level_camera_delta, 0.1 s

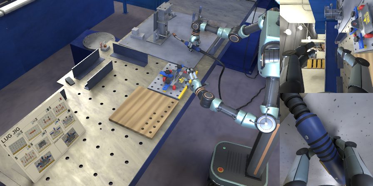R 410 1269 1927, -5 100 -2, -91 -6 -41, 0, tips 0 -5 141, 12 6 143, -12 8 143. L 258 1030 1291, -35 -2 94, -5 100 0, 60, tips 0 39 146, 12 -39 146, -12 -38 146. Base. Camera 1283, -2 67 74, 100 3 0

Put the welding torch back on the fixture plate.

R502496499505489500531t500474503i500521502m500523502 L500500499500500500500t500500500i500500500m500500500 B500500500
